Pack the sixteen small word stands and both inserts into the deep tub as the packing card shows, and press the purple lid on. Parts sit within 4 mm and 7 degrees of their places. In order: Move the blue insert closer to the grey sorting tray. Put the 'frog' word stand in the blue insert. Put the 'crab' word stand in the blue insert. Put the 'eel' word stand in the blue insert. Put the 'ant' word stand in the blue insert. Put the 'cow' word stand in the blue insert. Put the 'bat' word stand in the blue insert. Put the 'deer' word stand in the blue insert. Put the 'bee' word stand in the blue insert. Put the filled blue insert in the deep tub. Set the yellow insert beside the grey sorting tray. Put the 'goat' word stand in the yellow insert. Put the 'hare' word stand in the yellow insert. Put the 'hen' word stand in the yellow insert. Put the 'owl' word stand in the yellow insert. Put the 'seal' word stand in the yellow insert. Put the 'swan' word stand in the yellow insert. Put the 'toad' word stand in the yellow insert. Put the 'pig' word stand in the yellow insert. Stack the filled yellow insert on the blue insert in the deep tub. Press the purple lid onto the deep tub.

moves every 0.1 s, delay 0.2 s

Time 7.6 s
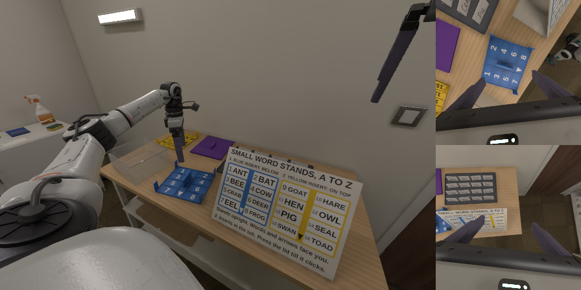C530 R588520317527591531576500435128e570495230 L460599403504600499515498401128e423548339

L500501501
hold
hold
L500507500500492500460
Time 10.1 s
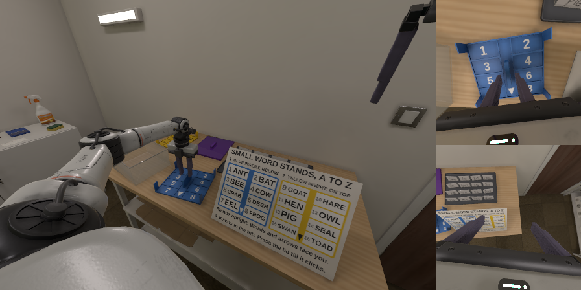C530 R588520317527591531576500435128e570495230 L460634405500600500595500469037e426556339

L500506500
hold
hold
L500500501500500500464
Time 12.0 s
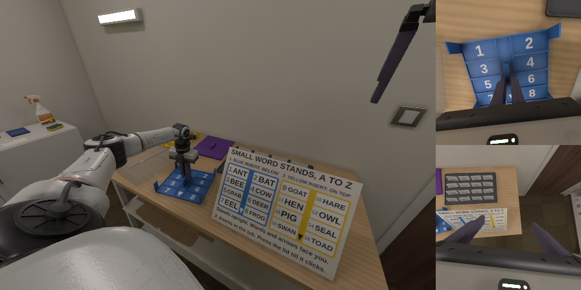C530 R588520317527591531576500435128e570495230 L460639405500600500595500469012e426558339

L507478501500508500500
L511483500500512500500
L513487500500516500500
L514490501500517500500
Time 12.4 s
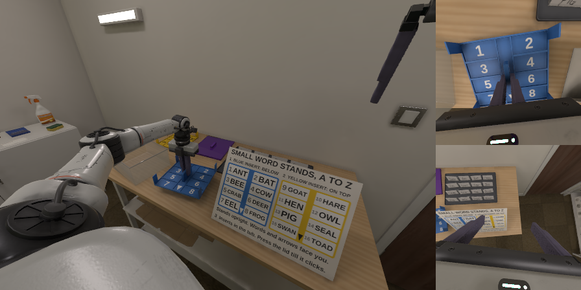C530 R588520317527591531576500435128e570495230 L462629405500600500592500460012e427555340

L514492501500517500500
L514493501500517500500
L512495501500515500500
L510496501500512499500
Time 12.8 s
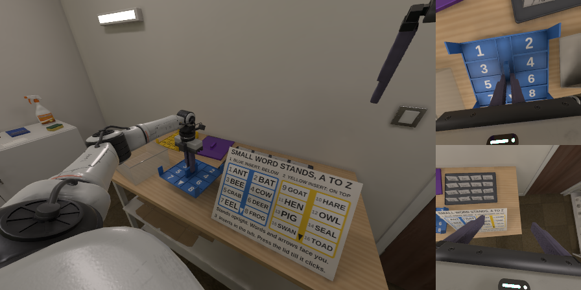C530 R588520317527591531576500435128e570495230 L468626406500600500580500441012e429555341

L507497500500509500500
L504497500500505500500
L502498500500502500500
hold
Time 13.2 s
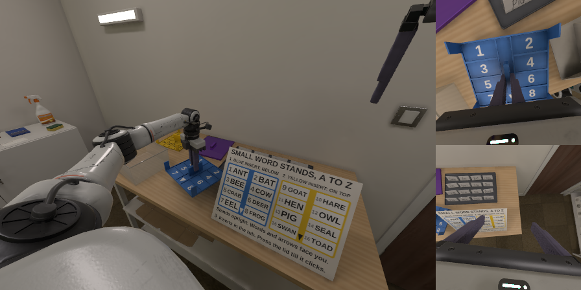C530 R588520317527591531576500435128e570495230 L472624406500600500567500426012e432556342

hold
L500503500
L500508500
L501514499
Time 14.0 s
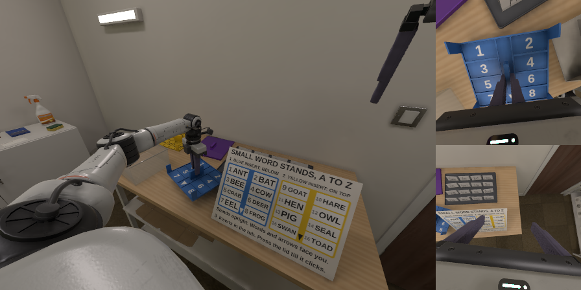C530 R588520317527591531576500435128e570495230 L473631406500600500566500425012e434558342

L501516500
L500512500
L500507500501500500524
hold
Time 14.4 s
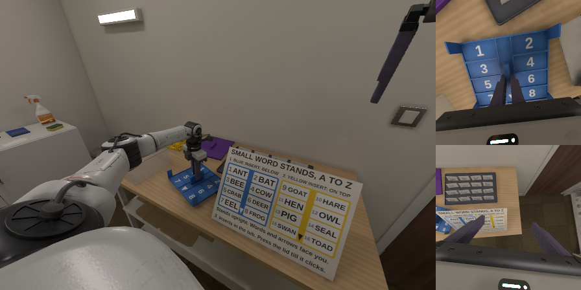C530 R588520317527591531576500435128e570495230 L473640406500600500566500425012e435561342

L499500499
L500500500500500500500
hold
L500500500
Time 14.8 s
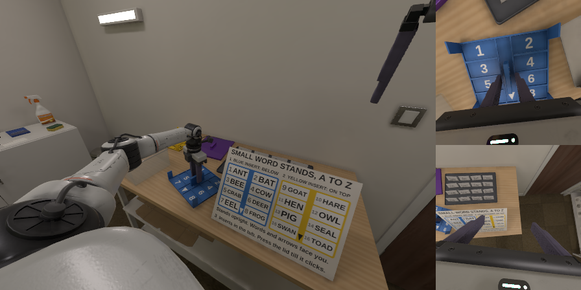C530 R588520317527591531576500435128e570495230 L473640406500600500566500425036e435561342

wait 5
L500501500
hold
hold
hold
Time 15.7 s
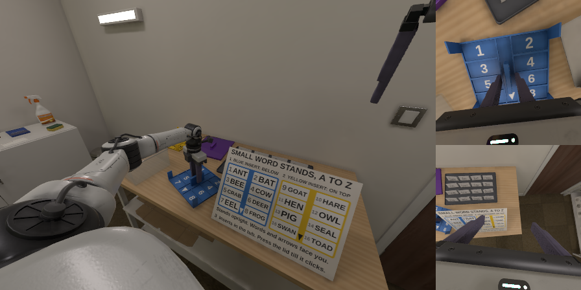C530 R588520317527591531576500435128e570495230 L473641406500600500566500425036e435561342

L500491500
L500479500
L499467500
L500459500
L500456500
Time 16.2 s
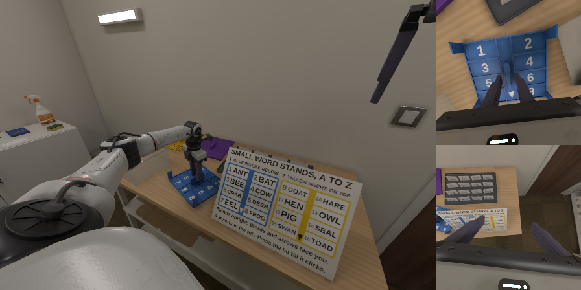C530 R588520317527591531576500435128e570495230 L473636406500600500566500425036e434560342

L500456500
L499457500
L500461500
L500471500
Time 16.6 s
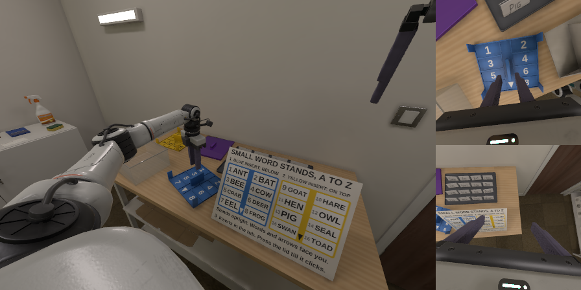C530 R588520317527591531576500435128e570495230 L473617406500600501566500425036e432554342

L500482500
L500492500
L500498500
hold
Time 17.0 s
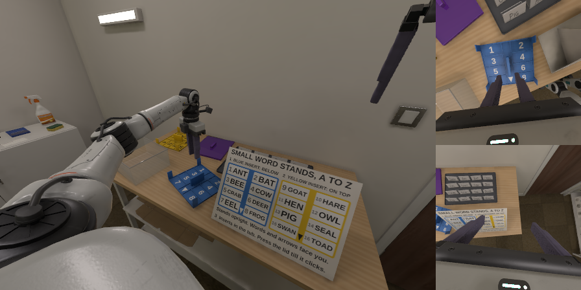C530 R588520317527591531576500435128e570495230 L472604406500600500566500425036e433550343

hold
B501500498
B502500494
B504500487
B506500480
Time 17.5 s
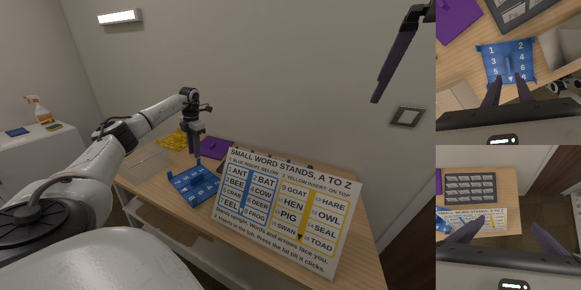C530 R588520317527591531576500435128e570495230 L472603406500600500566500425036e433550343

L501500500 B509500473
R501500500 B511500467
L502500500 B513499461
R501500499 B514499455
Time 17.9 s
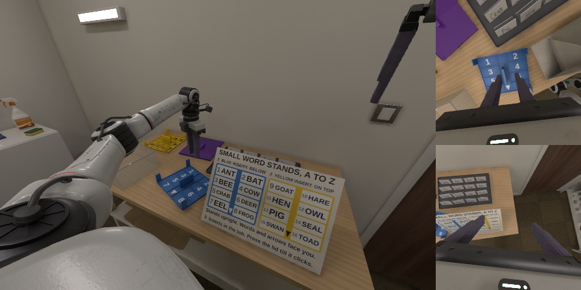C530 R588520317527591531576500435128e570495231 L473604406500600500566500425036e432550342

B516499449
R501500499 B518499444
B520499440
L501500500 B521499435
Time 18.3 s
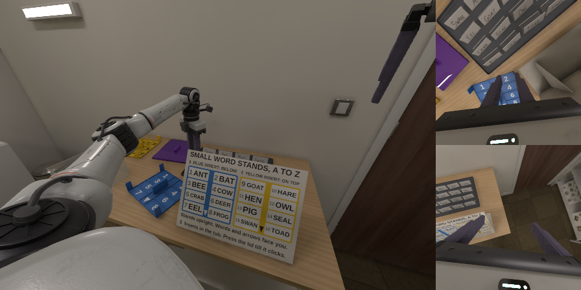C530 R589520316527591531576500435128e571495230 L473604406500600500566500425036e434550343

B522499431
L501500500 B523498427
B525498424
B525498422
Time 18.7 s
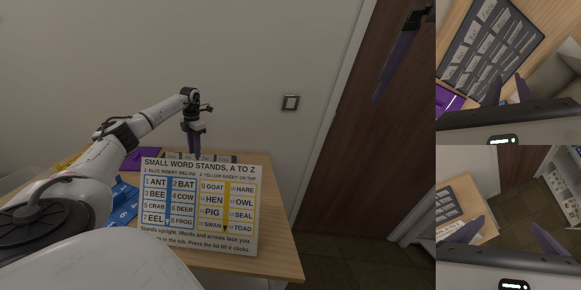C530 R589520316527591531576500435128e571495229 L473604406500600500566500425036e434550343

B526498420
R500500499 B526498419
B526498418
B526498417
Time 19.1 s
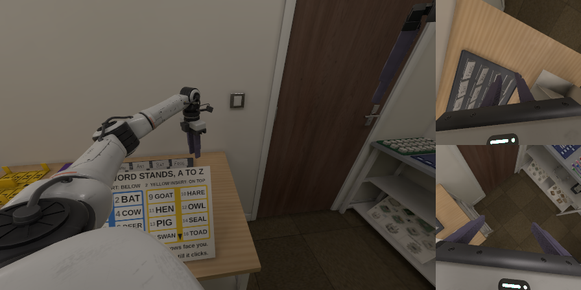C530 R589520316527591531576500435128e571495229 L473604406500600500566500425036e434550343

B527498418
B526498419
B525498420
B525499422
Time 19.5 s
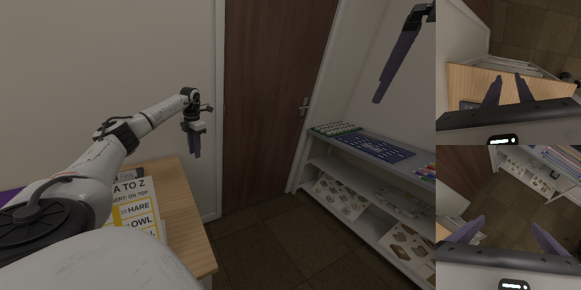C530 R589520316527591531576500435128e569495231 L473604406500600500566500425036e429551341

B524499425
B523498429
B522498432
B521499436
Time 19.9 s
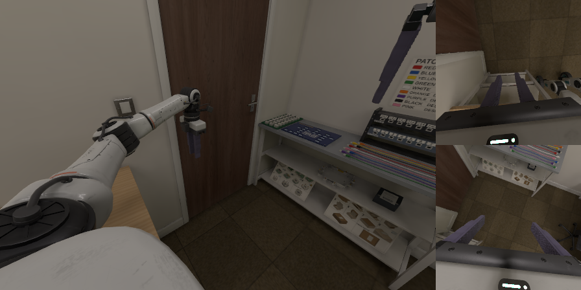C530 R589520316526591531576500435128e569495231 L473604406500600500566500425036e430550341

B519499440
L499500500 B518499445
B516500451
R500500500 B514500457
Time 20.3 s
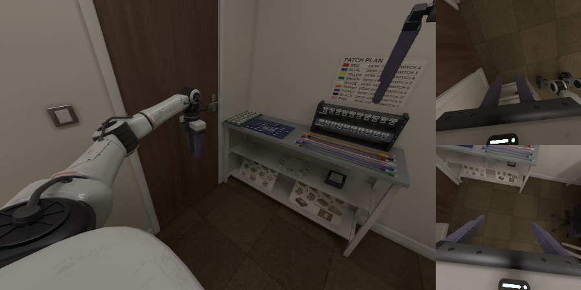C530 R589520316526591531576500435128e570495230 L473604406500600500566500425036e431550341

L499500500 B512499462
B510499468
R500500500 L499499500 B508500475
B506500482
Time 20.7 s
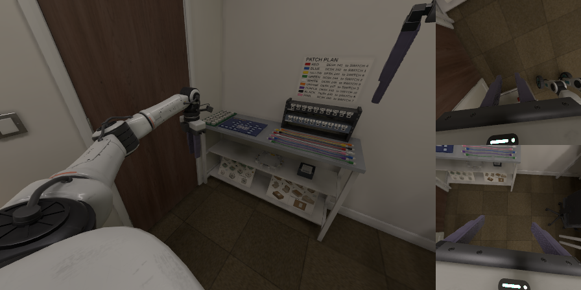C530 R589520316527591531576500435128e570495230 L473604406500600500566500425036e432550342

R497500501 L497500500 B504500489
L499500500
L500500500 B496500501
B487500505
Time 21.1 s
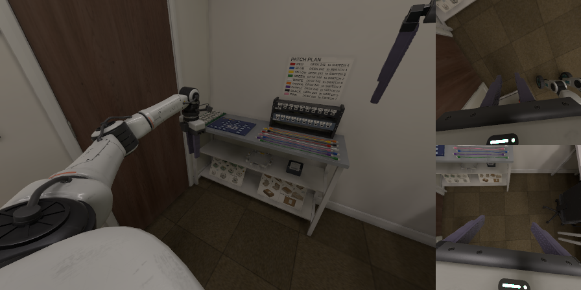C530 R588520317526591531576500435128e570495230 L472603406500600500566500425036e433550343

B478500510
R498498498 B469500514
B461500517
B453499520
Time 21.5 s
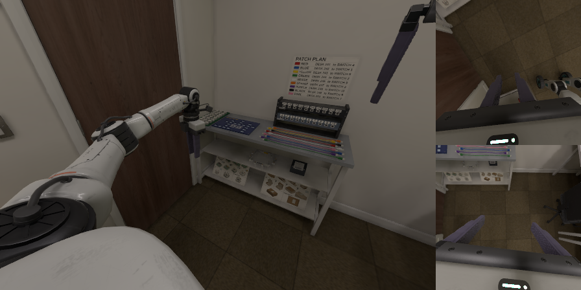C530 R588520317526591531576500435128e571495230 L472604406500600500566500425036e435550345

R499499500 L498499499 B447499523
L498499499 B442499525
B438498527
B434498529
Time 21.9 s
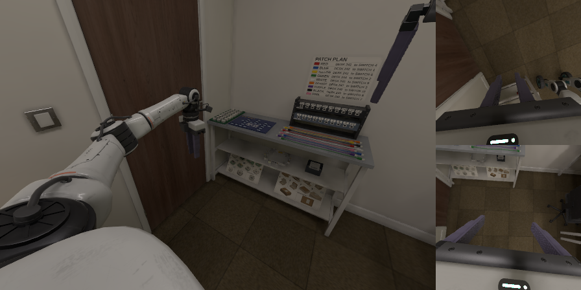C530 R588520317527591531576500435128e570495230 L472603406500600500566500425036e433550343

B433498530
B433498530
B434498529
B436498528
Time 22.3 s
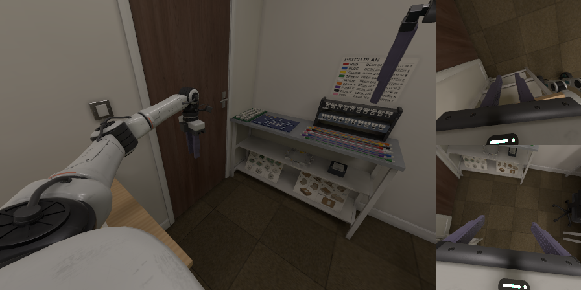C530 R588520317527591531576500435128e570495230 L472604406500600500566500425036e433550343

B440499526
B445499524
L501501501500500500500 B451499522
B458499519
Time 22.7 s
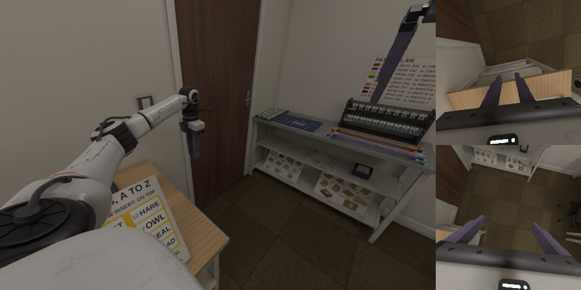C530 R588520317527591531576500435128e570495230 L472603406500600501566500425036e433550343

L502500500 B466499515
B475500511
R502501500 B484500507
B493500503
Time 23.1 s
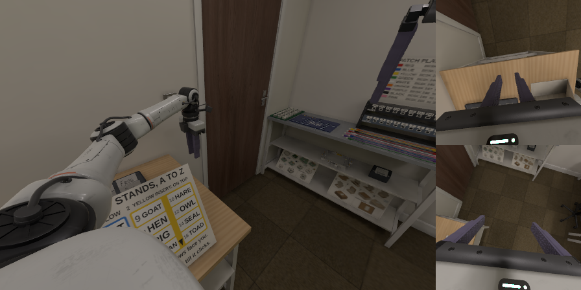C530 R588520317527591531576500435128e571495231 L473603406501600501566500425036e435550345

hold
hold
hold
hold
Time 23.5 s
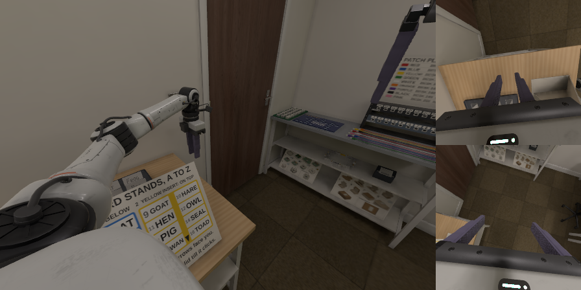C530 R588520317527591531576500435128e570495230 L472604406500600501566500425036e433550343

hold
hold
L487504500501500501488
L472509500
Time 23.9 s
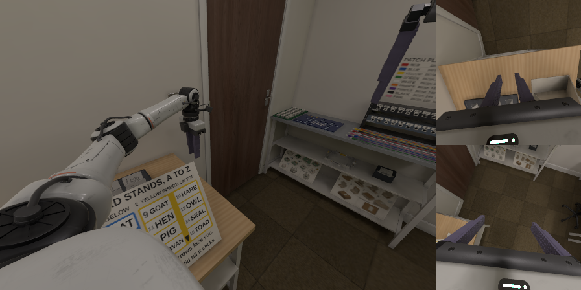C530 R588520317527591531576500435128e570495230 L472604406500600501566500425036e433550343

L459513500502500501500
L451516501502500502500
L448517501502500502500
L447517500503500502500
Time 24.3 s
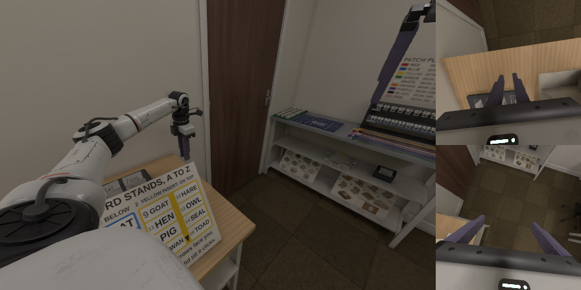C530 R588520317527591531576500435128e570495230 L459608406498600503566504425024e425550340

L447517500503500503500
L448516500502500503500
L448517501502500502500
L447517501503500502500
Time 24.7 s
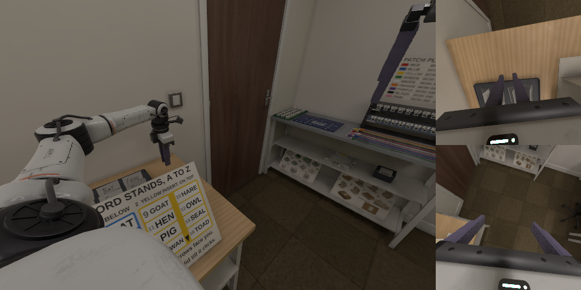C530 R588520317527591531576500435128e570495230 L435616406494600507566509425024e412545333

L447516500503500502500
L447516500503500503500
L448516501503500503500
L451515501502500502500
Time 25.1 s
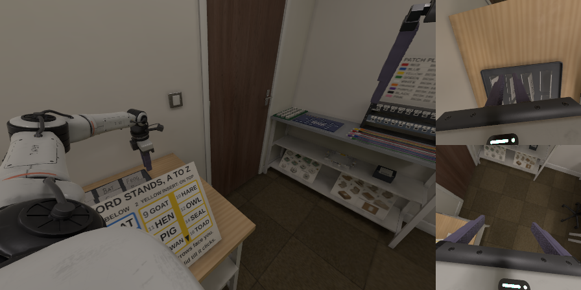C530 R588520317527591531576500435128e570495230 L412623406491599511565514426024e405540327

L462512500502500502500
L475508500
L488504500
L497501500
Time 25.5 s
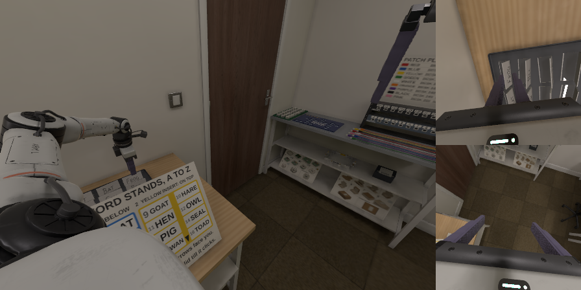C530 R588520317527591531576500435128e570495230 L392630406488598514565519426024e404539326

hold
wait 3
L501501500
hold
L501500500
